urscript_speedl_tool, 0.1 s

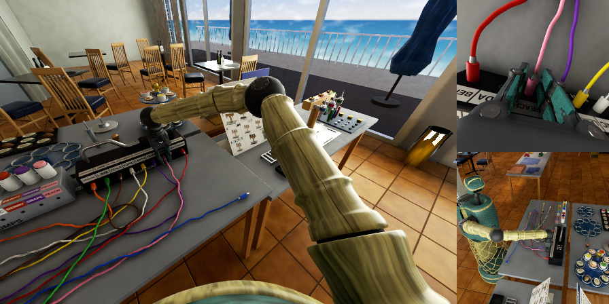R -323 551 640, 0 100 0, -80 0 -60, 28. Base. Camera 1426, 0 62 78, 100 0 0

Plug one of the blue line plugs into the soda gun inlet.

speedl(in_tool([0.078, -0.005, -0.099, -0.05, 0.07, 0.00]), a=5)
rq_move(192)
set_base([0.000, 0.000, 0.00])
